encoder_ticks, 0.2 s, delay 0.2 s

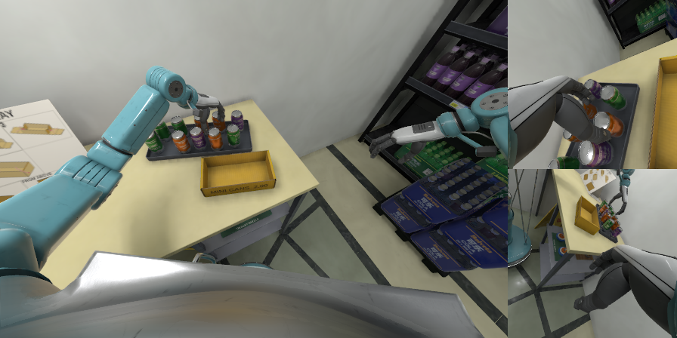R joints 54 53 -37 67 97 -87 -73, 499 -386 993, 0 0 -100, 24 97 0, 67, tips 15 6 125, 21 88 126, 4 88 125. L joints 51 30 -34 88 45 -76 5, 585 203 999, -1 0 -100, -91 42 0, 68, tips 15 -5 125, 21 -88 125, 5 -88 125. Torso joints 375. Base. Camera 118 7 1419, 56 6 -83, 10 -99 0
2664,2656,1626,2816,3155,1062,1213,67,15,6,125,21,88,126,4,88,125,2626,2387,1662,3048,2562,1183,2110,68,15,-5,125,21,-88,125,5,-88,125,375,0,0,2048

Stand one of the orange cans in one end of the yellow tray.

2664,2656,1626,2816,3155,1062,1213,67,15,6,125,21,88,126,4,88,125,2616,2388,1663,3001,2554,1227,2083,68,15,-5,125,21,-88,125,5,-88,125,375,0,0,2048
